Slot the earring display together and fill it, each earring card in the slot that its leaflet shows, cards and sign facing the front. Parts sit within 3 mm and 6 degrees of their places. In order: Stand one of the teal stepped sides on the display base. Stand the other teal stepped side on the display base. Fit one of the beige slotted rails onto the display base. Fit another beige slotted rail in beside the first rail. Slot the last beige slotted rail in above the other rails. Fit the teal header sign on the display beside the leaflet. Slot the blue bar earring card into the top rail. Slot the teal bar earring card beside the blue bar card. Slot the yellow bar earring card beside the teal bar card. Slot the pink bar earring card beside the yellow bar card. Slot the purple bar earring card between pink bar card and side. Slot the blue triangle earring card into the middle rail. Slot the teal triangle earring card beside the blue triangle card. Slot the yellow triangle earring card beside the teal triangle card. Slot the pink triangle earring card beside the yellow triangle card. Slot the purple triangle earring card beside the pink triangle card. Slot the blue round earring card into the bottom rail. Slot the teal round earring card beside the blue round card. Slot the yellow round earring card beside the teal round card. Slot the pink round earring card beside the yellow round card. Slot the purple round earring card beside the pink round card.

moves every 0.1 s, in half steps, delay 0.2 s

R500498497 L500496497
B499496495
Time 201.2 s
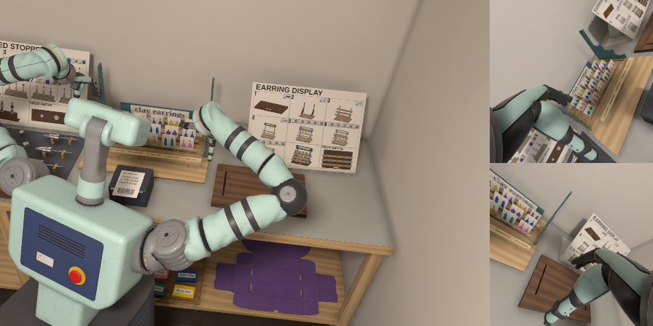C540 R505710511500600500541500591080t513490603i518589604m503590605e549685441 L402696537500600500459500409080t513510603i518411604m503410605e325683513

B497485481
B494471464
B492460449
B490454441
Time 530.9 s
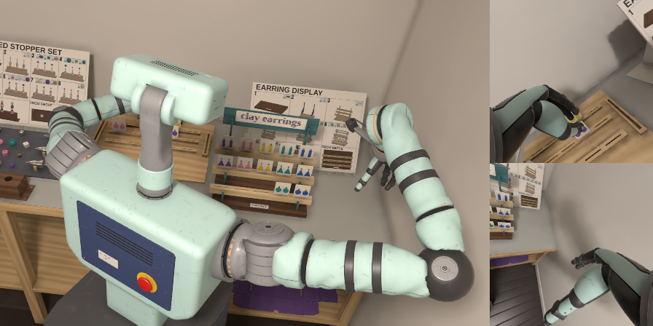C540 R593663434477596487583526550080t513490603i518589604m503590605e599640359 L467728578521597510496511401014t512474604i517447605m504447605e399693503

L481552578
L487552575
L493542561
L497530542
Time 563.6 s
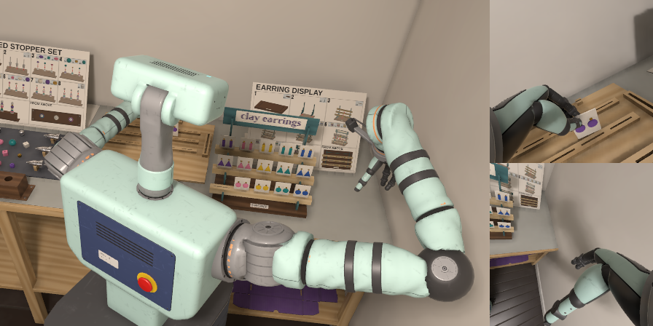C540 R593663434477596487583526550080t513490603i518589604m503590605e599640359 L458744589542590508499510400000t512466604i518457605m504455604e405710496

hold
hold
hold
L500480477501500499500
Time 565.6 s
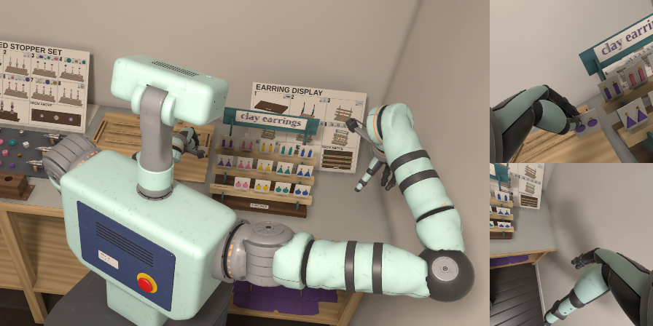C540 R593663434477596487583526550080t513490603i518589604m503590605e599640359 L491722522533585542505542410000t512466604i517457605m504455604e416734470

L565554444511498503500e542512475
L548554469506498500500e527506487
L528544492501500499500
L510524499
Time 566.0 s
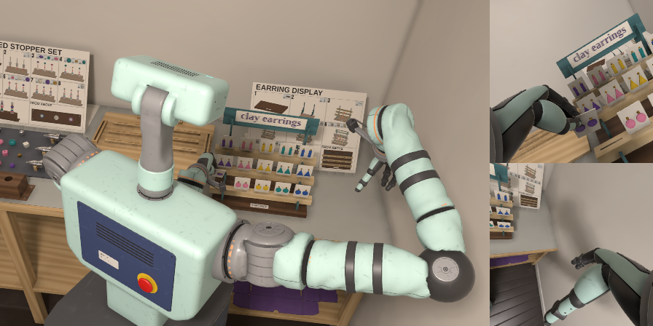C540 R593663434477596487583526550080t513490603i518589604m503590605e599640359 L506733508530581550506551414000t512466604i517457605m504455604e425737465

hold
L497498500
hold
L497498500
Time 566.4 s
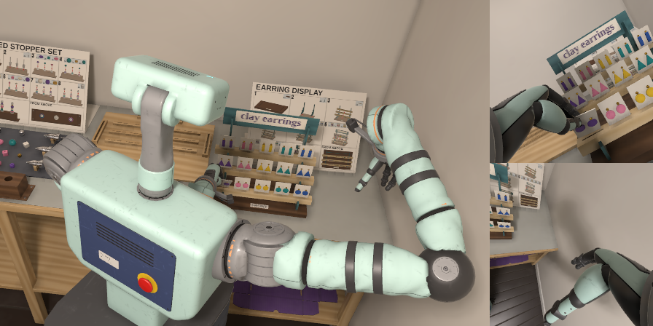C540 R593663434477596487583526550080t513490603i518589604m503590605e599640359 L509737508530581550506551414000t512466604i517457605m504455604e426737465

L497502503497500500500
L497506506496500501500
L497506506
L499504504
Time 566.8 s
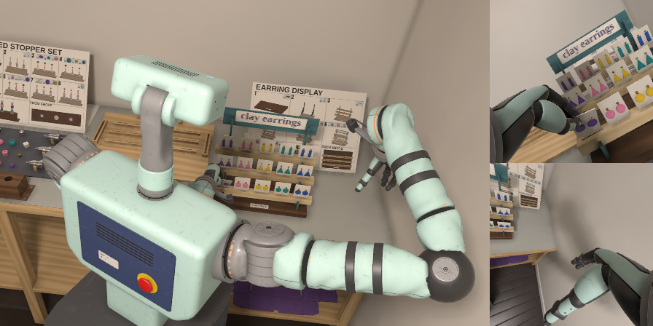C540 R593663434477596487583526550080t513490603i518589604m503590605e599640359 L509738508530582549506550414000t512466604i517457605m504455604e426737465

L497502503
L497500506497500500500
L499496513483500500500
L500492520469500500500t501490496i500506498m500502499
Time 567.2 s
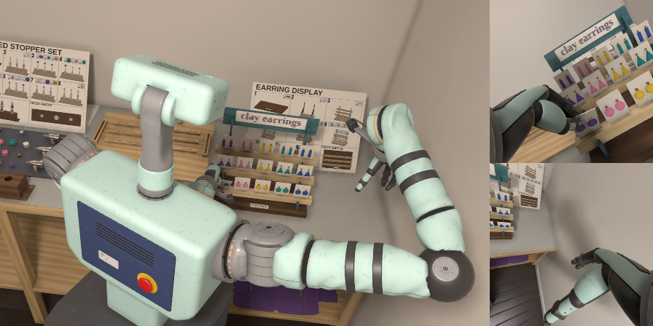C540 R593663434477596487583526550080t513490603i518589604m503590605e599640359 L509740510529582549506549413000t512466604i517457605m504455604e426737465

L501492521463500503500e531496509
L501492521463500503500e530488524
L501494521465500501500e527486530
L501496521467500499500e521486527
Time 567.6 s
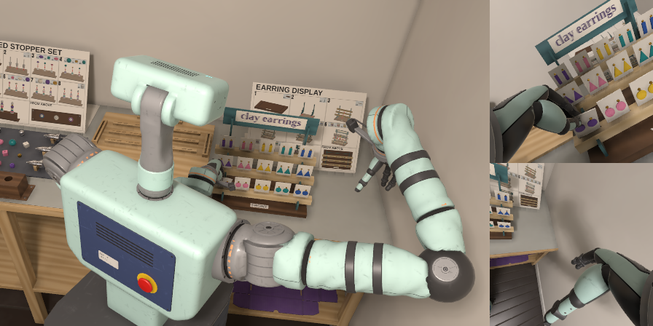C540 R593663434477596487583526550080t513490603i518589604m503590605e599640359 L510739513528592528505528404000t512466604i518456605m503454605e431736467

L496498513477502491500e499492516
L489502506490500484500
L484506501494490480500
L483508500496482482500
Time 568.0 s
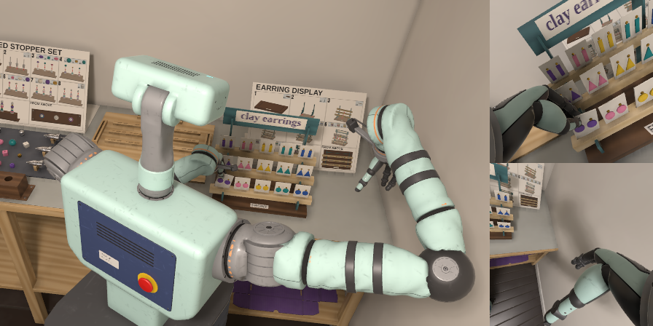C540 R593663434477596487583527550080t513490603i518589604m503590605e599640359 L510740516534594509506507400000t512465604i518456605m503454605e431735471

L487506499500486489500
L496506499503492497500
hold
hold
